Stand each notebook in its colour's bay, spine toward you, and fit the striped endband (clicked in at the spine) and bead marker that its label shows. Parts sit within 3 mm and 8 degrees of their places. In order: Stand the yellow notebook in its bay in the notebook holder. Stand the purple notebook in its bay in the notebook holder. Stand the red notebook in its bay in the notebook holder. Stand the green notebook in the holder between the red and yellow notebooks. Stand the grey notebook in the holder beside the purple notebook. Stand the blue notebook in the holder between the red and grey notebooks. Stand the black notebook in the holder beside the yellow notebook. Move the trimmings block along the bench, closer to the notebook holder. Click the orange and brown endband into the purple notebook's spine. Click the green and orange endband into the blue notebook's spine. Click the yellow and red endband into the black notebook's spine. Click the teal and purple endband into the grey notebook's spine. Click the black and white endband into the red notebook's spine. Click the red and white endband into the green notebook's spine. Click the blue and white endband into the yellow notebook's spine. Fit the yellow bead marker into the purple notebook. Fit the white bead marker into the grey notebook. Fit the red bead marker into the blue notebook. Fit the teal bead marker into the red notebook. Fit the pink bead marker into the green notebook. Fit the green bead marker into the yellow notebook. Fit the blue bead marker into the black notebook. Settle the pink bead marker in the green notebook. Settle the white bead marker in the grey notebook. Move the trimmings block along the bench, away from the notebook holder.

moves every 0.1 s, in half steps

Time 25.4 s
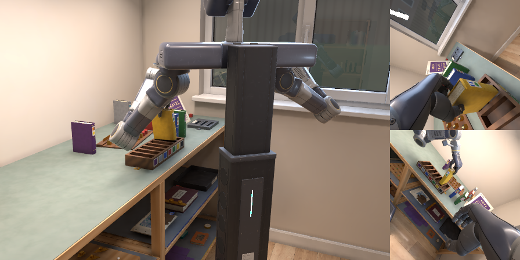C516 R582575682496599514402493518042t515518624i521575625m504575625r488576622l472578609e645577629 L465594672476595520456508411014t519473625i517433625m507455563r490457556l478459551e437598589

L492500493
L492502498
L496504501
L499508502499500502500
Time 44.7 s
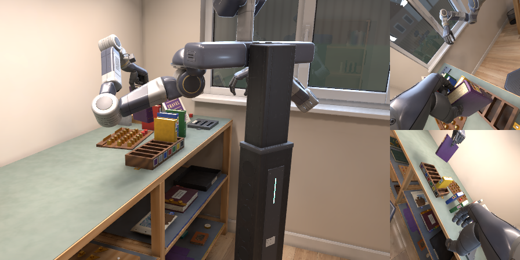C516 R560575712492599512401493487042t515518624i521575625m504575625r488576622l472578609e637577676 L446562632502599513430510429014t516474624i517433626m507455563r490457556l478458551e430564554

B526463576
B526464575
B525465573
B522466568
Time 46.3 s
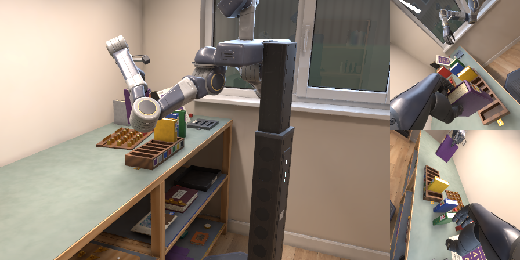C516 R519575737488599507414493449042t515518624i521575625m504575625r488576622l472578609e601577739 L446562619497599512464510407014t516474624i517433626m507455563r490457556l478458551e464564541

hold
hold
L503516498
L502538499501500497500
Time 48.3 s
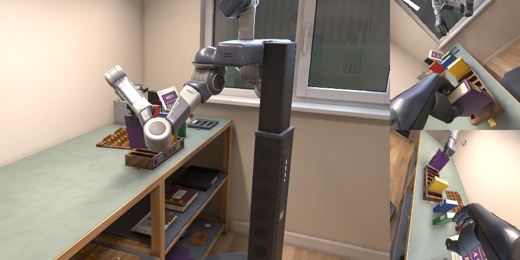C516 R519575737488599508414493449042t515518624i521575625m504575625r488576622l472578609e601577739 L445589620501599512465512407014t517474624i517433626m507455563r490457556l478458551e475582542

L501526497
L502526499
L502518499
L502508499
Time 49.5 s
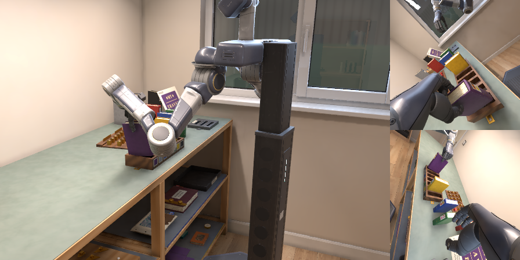C516 R519575737488599508414493449042t515518624i521575625m504575625r488576622l472578609e601577739 L443597619502599513465513407014t517474624i517433626m507455563r490457556l478458551e478586544

L505510504498500504500
L515512505495500508500
L521514508494500513500e513506494
L526514508493500516500
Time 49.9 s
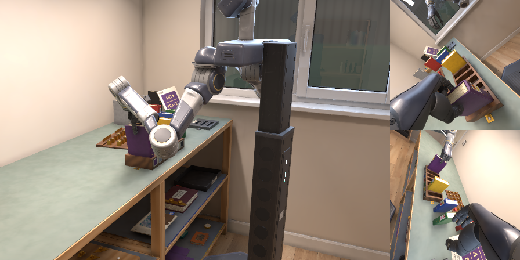C516 R519575737488599508414493449042t515518624i521575625m504575625r488576622l472578609e601577739 L446601621494599509464506407014t517474624i517433626m507455563r490457556l478458551e480588543

L525516506495500515500
L515520502496500509500
L507522500
L502518499
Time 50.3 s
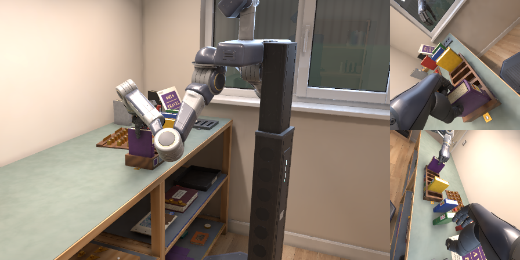C516 R519575737488599508414493449042t515518624i521575625m504575625r488576622l472578609e601577739 L448606621488599507464502407014t517474624i517433626m507455563r490457556l478458551e484591543

L502512499
hold
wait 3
L502500499t502483495i501517495
Lt499500500i500501500
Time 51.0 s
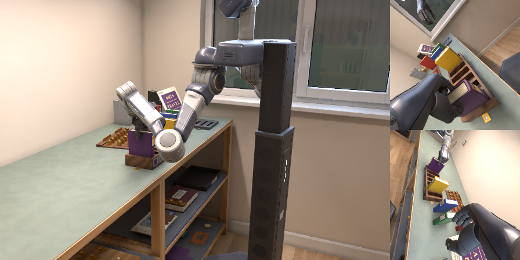C516 R519575737488599508414493449042t515518624i521575625m504575625r488576622l472578609e601577739 L448607621489599507464502407015t517474624i517433626m507455563r490457556l478458551e485592544

L502498499t500502500i500499500
Lt501502500i501497500
Lt501503500i501497500
Lt500503500i500496500
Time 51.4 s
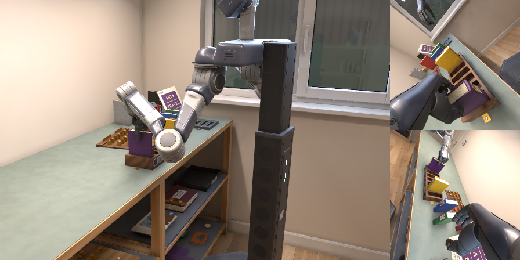C516 R519575737488599507414493449042t515518624i521575625m504575625r488576622l472578609e601577739 L448607621489599507464502407019t517477624i517430626m507455563r490457556l478458551e485592544

Li500498500
Lt499502500i499500500m500501505r500501502l500501501
Lt499500500i499500500m500500506r500502506l501502505
Li498500500m500500506r500501505l500501504
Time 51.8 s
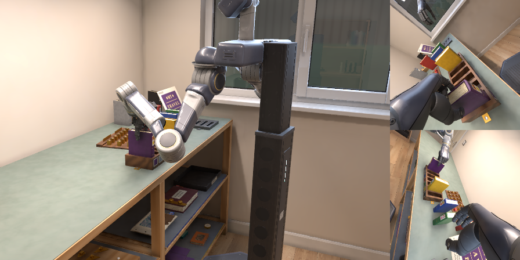C516 R519575737488599507414493449042t515518624i521575625m504575625r488576622l472578609e601577739 L448607621489599507464502407022t516480624i517428626m507456567r490458558l478460552e485592544

Lt499499500m499500506r500503505l501501506
Lr500502504
Lm500500502l501501504
Lm500500502r500500502l500500502
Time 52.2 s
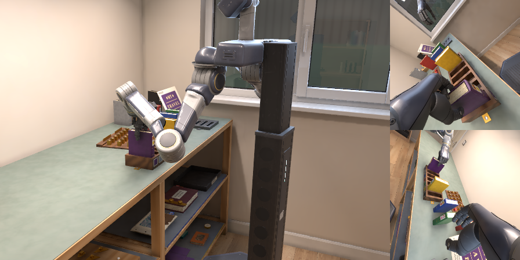C516 R519575737488599508414493449042t515518624i521575625m504575625r488576622l472578609e601577739 L448607621489599507464502407022t515479624i515428626m506456572r490461564l479461559e485592544

Lr500500502
Lr500499501
Lm500500501r500499501
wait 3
L501500497
hold
hold
L502476499
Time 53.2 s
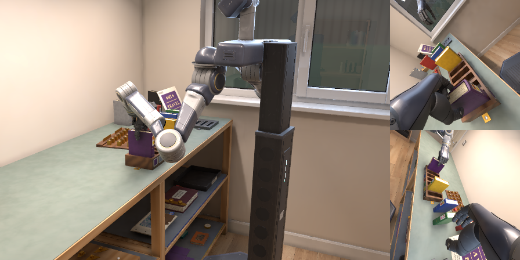C516 R519575737488599508414493449042t515518624i521575625m504575625r488576622l472578609e601577739 L448607621489599507464502407021t515479624i515428626m506456574r490460566l478461559e485592544

L502450499t500503500i500497500
L500426504e454456493
L498412515502500499500e440444497
L493414537503500498500e430444515
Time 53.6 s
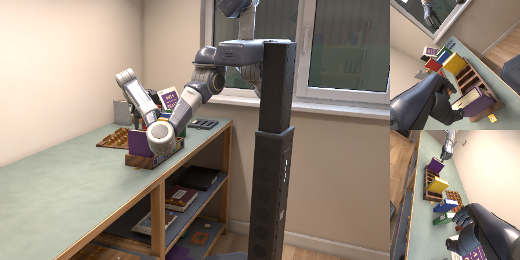C516 R519575737488599508414493449042t515518624i521575625m504575625r488576622l472578609e601577739 L448592623489599507464503407025t515481624i515425626m506456574r490460566l478461559e475583543

L488428561504500500500e427450534
L484456580506500499500e433462548
L480482593508500497500e443478556
L478498598509498499500e453488562
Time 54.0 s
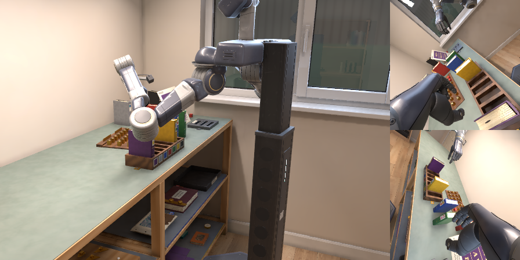C516 R519575737488599508414493449042t515518624i521575625m504575625r488576622l472578609e601577739 L444582639490599511464507407026t515481624i515425626m506456574r490460566l478461559e461575552

L478506598507498500500
L478510598507500500500
L478512598509500499500
L479512595509500499500
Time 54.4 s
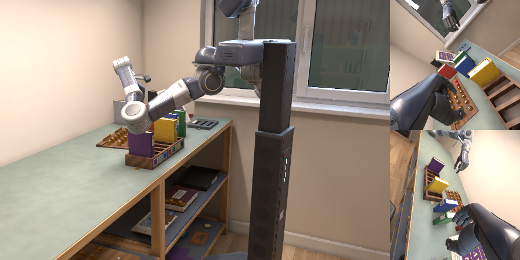C516 R519575737488599508414493449042t515518624i521575625m504575625r488576622l472578609e601577739 L439583662491598516465512407026t515481624i515425626m506456574r490460566l478461559e453573567

L477512596508500502500e477490569
L477512596508500502500e479486569
L477510596507498500500
L477512596509498499500
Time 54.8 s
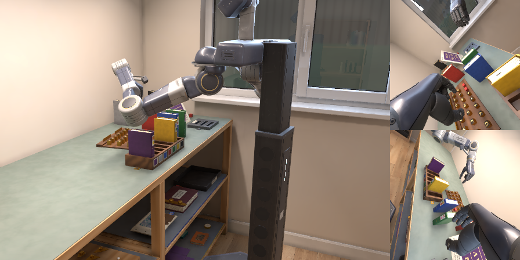C516 R519575738488599508414493449042t515518624i521575625m504575625r488576622l472578609e601577739 L434586684492598520465516408026t515481624i515425626m506456574r490460566l478461559e448570583

L477512596509500499500
L477512596507500500500
L477512596507500500500
L477510592508498502500
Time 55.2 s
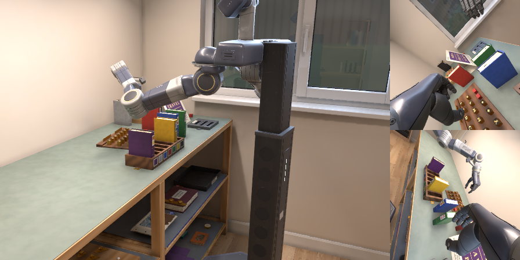C516 R519575738488599508414493449042t515518624i521575625m504575625r488576622l472578609e601577739 L429588706493596525465522409026t515481624i515425626m506456574r490460566l478461559e448567602

L478510586508498502500
L483508567507500500500e513476567
L489508547
L492504521
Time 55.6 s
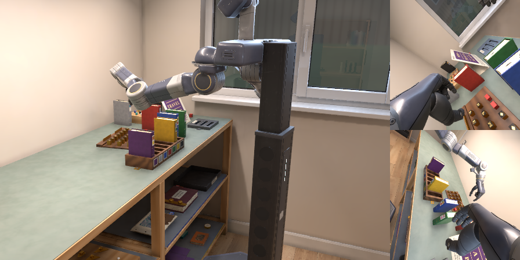C516 R519575738488599507414493449042t515518624i521575625m504575625r488576622l472578609e601577739 L425590722493595529465525410026t515481624i515425626m506456574r490460566l478461559e451562617

hold
hold
hold
hold
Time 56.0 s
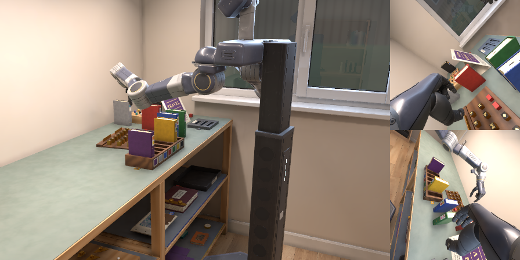C516 R519575738488599507414493449042t515518624i521575625m504575625r488576622l472578609e601577739 L424590723493595530465526410026t515481624i515425626m506456574r490460566l478461559e451562618

hold
hold
L500498496
hold
hold
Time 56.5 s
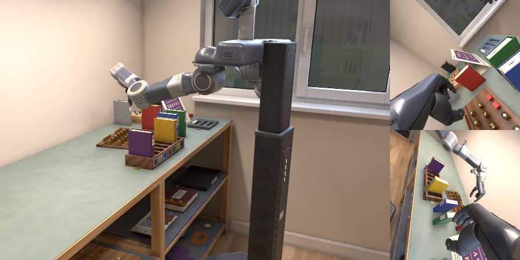C516 R519575738488599507414493449042t515518624i521575625m504575625r488576622l472578609e601577739 L424590723493595530465526410026t515481624i515425626m506456574r490460566l478461559e451562618

hold
B501497500
B502487500
B504473499
B506461499
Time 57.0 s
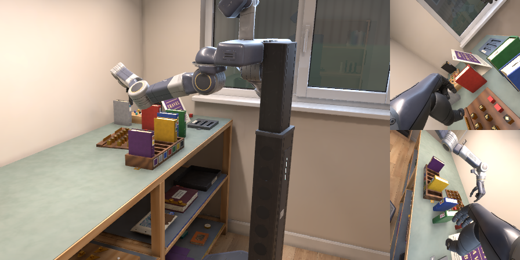C516 R520574741488599508414494449042t515518624i521575625m504575625r488576622l472578609e603577744 L425590726493595530465526410026t515481624i515425626m506456574r490460566l478461559e453562623

B508452499
B509448499
B509449499
L499498494 B508455499
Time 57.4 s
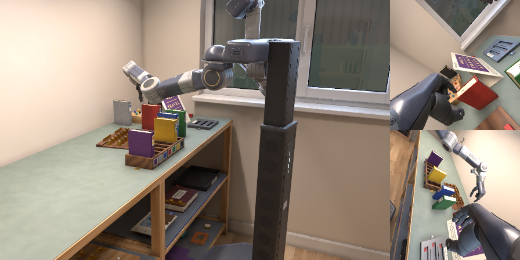C516 R530575764488599507414493450042t515518624i521575625m504575625r488576622l472578609e612577764 L435590750493595529465525410026t515481624i515425626m506456574r490460566l478461559e461562644

B506464499
B504476499
B501490500
hold
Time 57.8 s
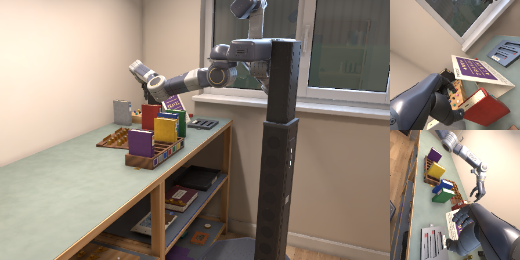C516 R535575775488599507414493450042t515518624i521575625m504575625r488576622l472578609e616577775 L440590761493595529465525410026t515481624i515425626m506456574r490460566l478461559e466562655

hold
hold
hold
hold
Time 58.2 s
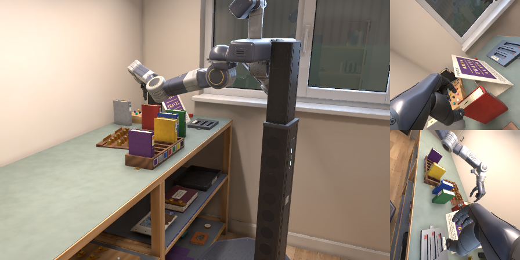C516 R534575773488599508414494450042t515518624i521575625m504575625r488576622l472578609e616577774 L439590759493595530465526410026t515481624i515425626m506456574r490460566l478461559e466562654

hold
hold
hold
hold
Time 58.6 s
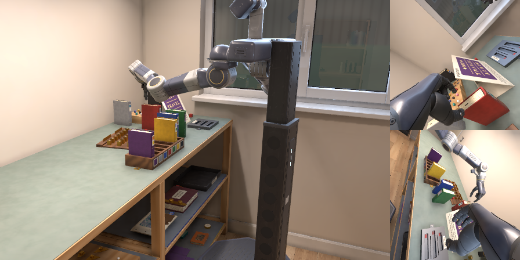C516 R535575774488599507414493450042t515518624i521575625m504575625r488576622l472578609e616577775 L440590760493595530465525410026t515481624i515425626m506456574r490460566l478461559e466562655

L504526502
L507554507500498500500
L510568508
L510566505502498499500
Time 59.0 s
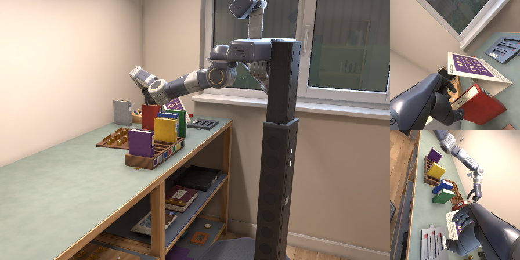C516 R535575774488599507414493450042t515518624i521575625m504575625r488576622l472578609e616577775 L440600761493595529466525410026t515481624i515425626m506456574r490460566l478461559e468567656

L510556501
L508542495501498502500
L507522496
hold
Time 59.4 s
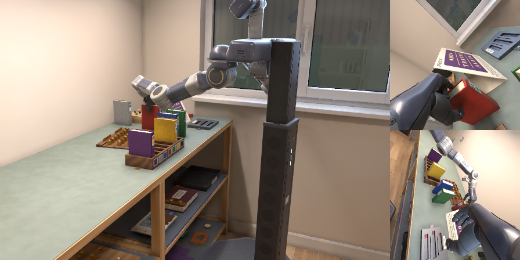C516 R535575774488599508414493450042t515518624i521575625m504575625r488576622l472578609e616577775 L442610761492595530467526409026t515481624i515425626m506456574r490460566l478461559e470572655

L502498496
Lt500495500i500506500
Lt500487500i500514500
Li500514500
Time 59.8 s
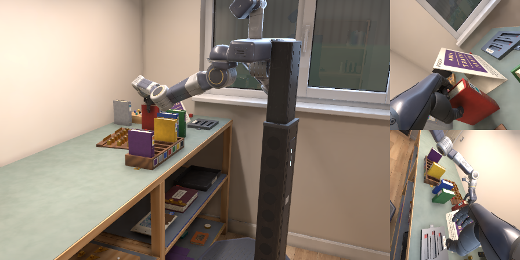C516 R535575774488599507414493450042t515518624i521575625m504575625r488576622l472578609e616577775 L442610761492595530467526409017t515475625i515431627m506456574r490460566l478461559e470572655

Lt500495500i500504499
Lt501490496i502514495m500500499r500500499l500500499
Lt502477492i504525490m500500497r500500497l501500497
Lt503468487i505532486
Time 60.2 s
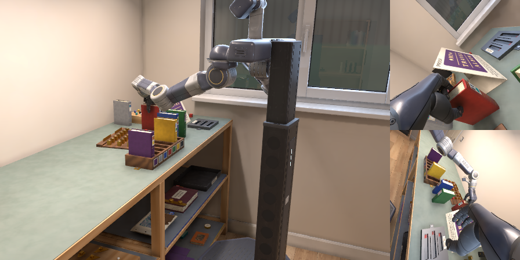C516 R535575774488599507414493450042t515518624i521575625m504575625r488576622l472578609e616577775 L442610761492595530467526409015t515475624i515434625m506456572r490460564l479461558e470572655

Lt503468488i505530487m500500497r500500497
Lt503468488i505531487m500500497r500500497l501500498
Lm500500497l500500498
Lt504468488m500500497r500500497l500500498
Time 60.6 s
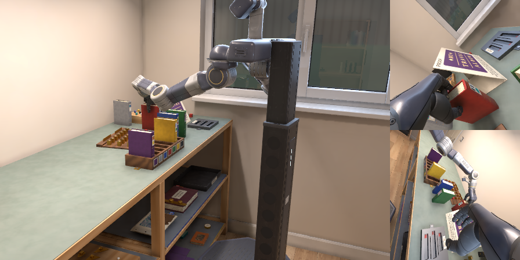C516 R535575774488599507414493450042t515518624i521575625m504575625r488576622l472578609e616577775 L442610761492595530467526409015t514475624i515434625m506456569r490460561l479460555e470572655

Lm500500497r500500497l500500498
hold
Lm500500497r500499498l500499498
L501496497
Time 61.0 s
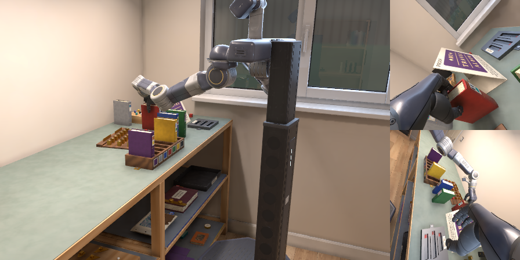C516 R535575774488599508414493450042t515518624i521575625m504575625r488576622l472578609e616577775 L442610761492595530467526409015t515475624i515434625m506456565r491460558l479460553e470572655

Lm500500497r499499498
hold
Lm500499498r499499499l500499499
hold
L502492496
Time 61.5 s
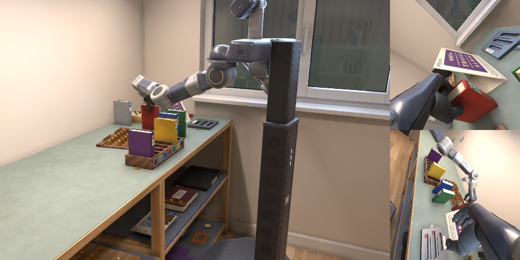C516 R535575774488599507414493450042t515518624i521575625m504575625r488576622l472578609e616577775 L442610761492595530467526409015t516475624i515434625m506455562r490459556l478459551e470572655

L502486496r500498499
L499474494
L495464489e488480496
L494454483
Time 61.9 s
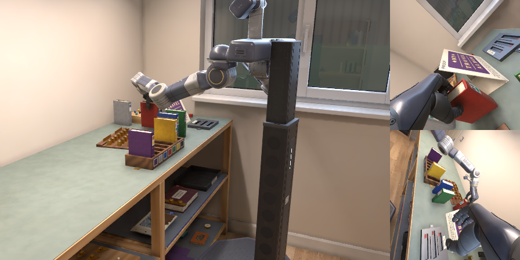C516 R534575774488599507414493450042t515518624i521575625m504575625r488576622l472578609e616577775 L441604760492595530467526409015t516475624i515434625m506455562r490457556l478458551e469570654

L491448478
L491442482
L496438490
L501424494
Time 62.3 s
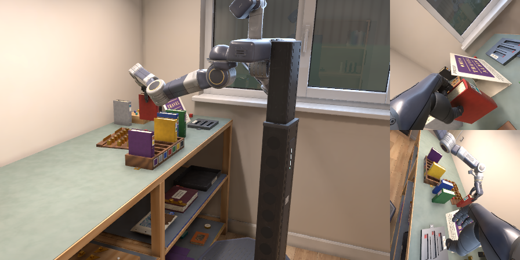C516 R534575774488599508414493450042t515518624i521575625m504575625r488576622l472578609e616577774 L440592758492595530467526409015t516475624i515434625m506455562r490457556l478459551e466566652

L502406492e485450502
L504396481
L508396464501500497500
L511408441
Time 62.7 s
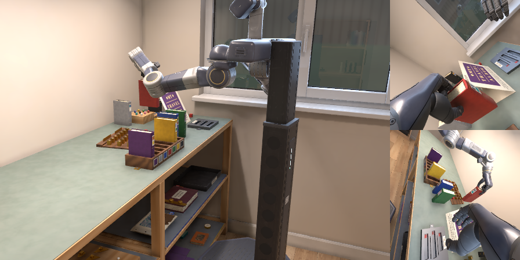C516 R535575774488599507414493450042t515518624i521575625m504575625r488576622l472578609e616577774 L441571753493595530467526409015t516475624i515434625m506455562r490457556l478459551e462556650

L512424422501502497500
L515448408502502496500t502467487e483500428
L518466397e489516418
L519484391502500496500e495526413
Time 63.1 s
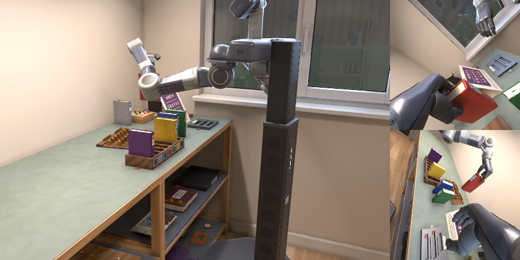C516 R534575774488599507414493450042t515518624i521575625m504575625r488576622l472578609e616577774 L444561733495595532467528410015t515475624i515434625m506455562r490457556l478459551e459557634

L519494391501500494500e504532415
L519498391501502494500e512536417
L519500391501502494500e517534418
L519500391501502494500e522532422
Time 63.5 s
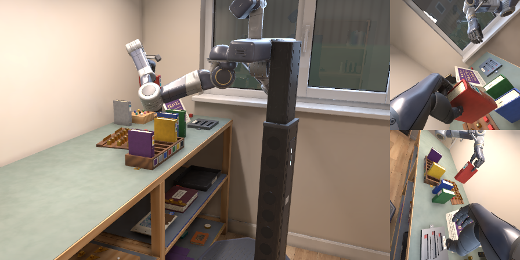C516 R534575774488599507414493450042t515518624i521575625m504575625r488576622l472578609e616577774 L448561710498594533467530410015t515475624i515434625m506455562r490457556l478459551e461564615

L518500390501502494500e527532426
L518498390501502494500e532532430
L519498391501502494500e536530433
L520500393e540528435
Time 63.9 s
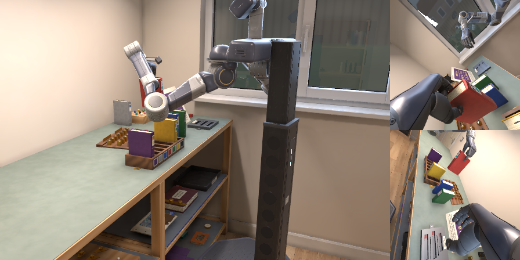C516 R534575774488599508414493450042t515518624i521575625m504575625r488576622l472578609e616577774 L452561686501594534468533411015t515475624i515434625m506455562r490457556l478459551e468571599

L519500391501500494500e543528440
L519506394e549532446
L520518396501502494500e553536453
L518538404e560544460
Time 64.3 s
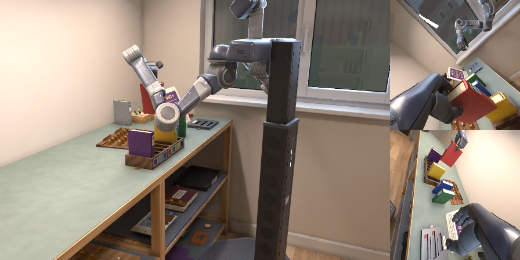C516 R534575774488599508414493450042t515518624i521575625m504575625r488576622l472578609e616577774 L456564663503594535468534412015t515475624i515434625m506455562r490457556l478459551e479578587

L514560416502502496500e567550468
L511578434e571544467
L508588457501502497500e567544479
L507582477e551542499
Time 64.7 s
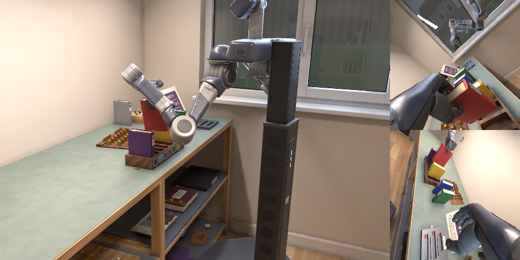C516 R534575773488599508414493450042t515518624i521575625m504575625r488576622l472578609e616577775 L458582651505593537468536412015t515475624i515434625m506455562r490457556l478459551e494588581

L504564491e536534508
L502538496
L502514499
hold
